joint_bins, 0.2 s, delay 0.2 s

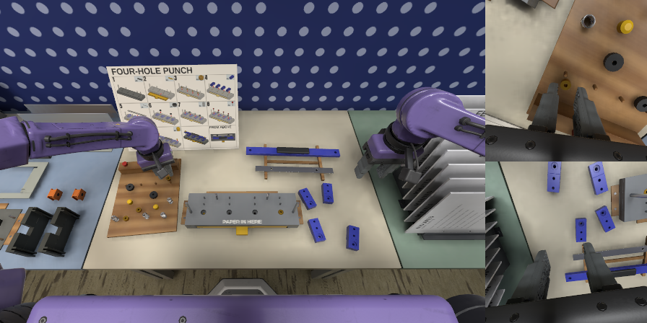R joints 128 79 50 124 -55 -100 73, 410 -324 218, 0 0 -100, -1 100 0, 46. L joints 102 45 46 96 -67 -63 83, 502 259 52, 1 0 -100, -35 94 0, 24. Torso joints 814. Base. Head 0 57. Camera 120 0 717, 54 0 -84, 0 -100 0

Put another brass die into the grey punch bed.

128 128 128 128 128 128 128 125 121 125 129 123 124 133 127 64 128 128 128 128 128 128
